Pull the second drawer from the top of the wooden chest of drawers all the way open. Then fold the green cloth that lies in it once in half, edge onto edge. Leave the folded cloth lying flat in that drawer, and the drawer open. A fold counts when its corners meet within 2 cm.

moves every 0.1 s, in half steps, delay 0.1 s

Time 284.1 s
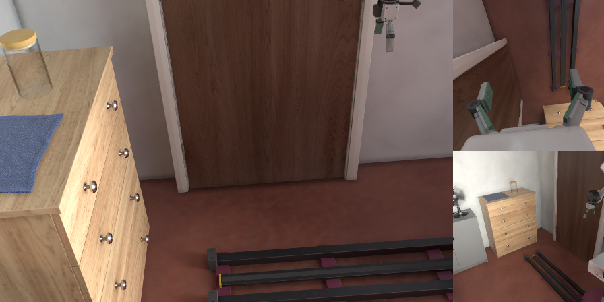C538 R628709670500600500504500400126e718580619

hold
E499490
E498465
E496436
E495418
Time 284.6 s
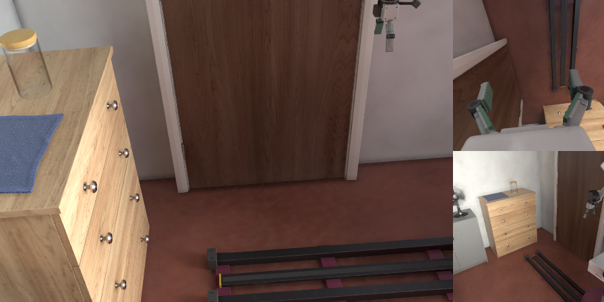C538 R628709670500600500504500400126e718580619

E495422
E496446
hold
hold
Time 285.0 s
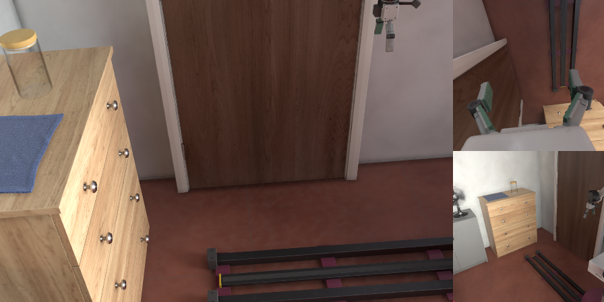C538 R628709670500600500504500400126e718580619

hold
hold
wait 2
R487498484500500506496
R471498463500500514488
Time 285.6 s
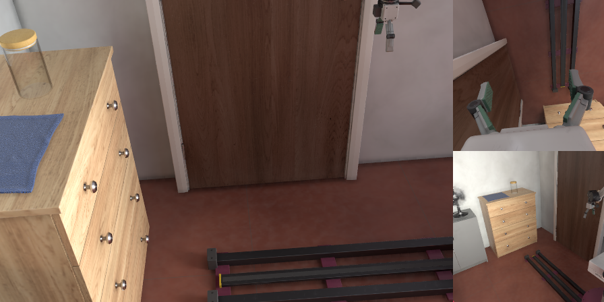C538 R627709670500600500504500400126e718580619

R450496436499500524500
R437494418499500532486
R425492403499500538500
R419492397499500540490
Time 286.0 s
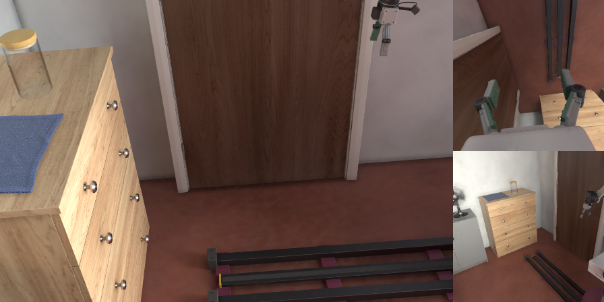C538 R619708660487599500504500400106e719579615

R417492395499500542500
R418490393497500542489
R417490395497500544500
R420490393497500544490
